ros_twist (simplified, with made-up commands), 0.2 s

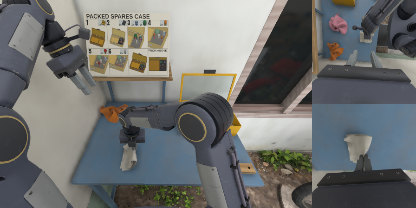R 408 110 96, 0 3 -100, 5 -100 -3, 3. L 430 228 443, 0 -30 -95, -100 0 0, 40. Base. Head 0 41. Camera 57 2 696, 75 0 -66, 0 -100 0

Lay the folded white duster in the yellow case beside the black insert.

right_twist: {linear: {x: 0.003, y: 0.014, z: 0.079}, angular: {x: -0.09, y: -0.04, z: 0.00}}
right_gripper: {position: 0.000}
left_twist: {linear: {x: 0.000, y: 0.000, z: 0.000}, angular: {x: 0.00, y: 0.00, z: 0.00}}
left_gripper: {position: 0.040}
cmd_vel: {linear: {x: 0.000, y: 0.000}, angular: {z: 0.00}}
head: {pan: 0.00, tilt: 0.00}
